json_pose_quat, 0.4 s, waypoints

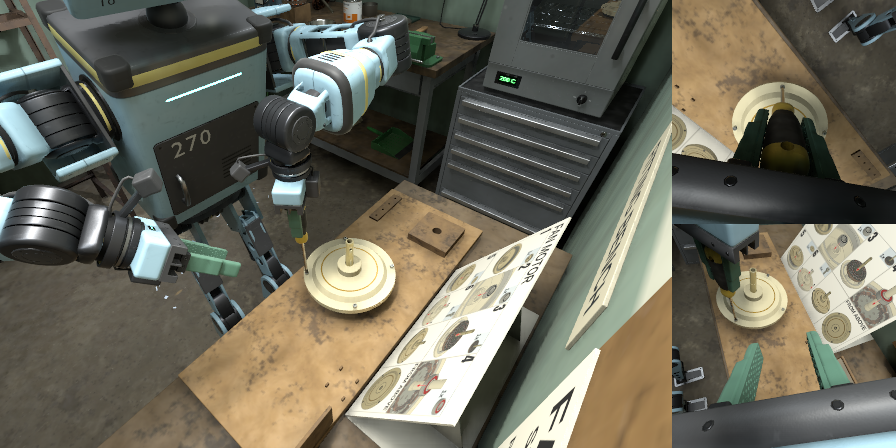R 447 -202 289, 34 70 -63, 93 -15 34, 46. L 407 -27 215, 0 1 -100, -62 78 0, 32. Base. Camera 807 -335 694, -50 51 -69, 73 69 -2
{"right": {"position": [0.447, -0.202, 0.289], "rotation": [0.141, -0.639, -0.637, -0.408], "gripper": 0.046}, "left": {"position": [0.407, -0.027, 0.215], "rotation": [0.003, -0.331, 0.944, 0.002], "gripper": 0.032}, "base": [0.000, 0.000, 0.000]}

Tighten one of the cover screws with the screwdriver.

{"left": {"position": [0.410, -0.025, 0.211], "rotation": [0.003, 0.130, 0.992, -0.002], "gripper": 0.000}}
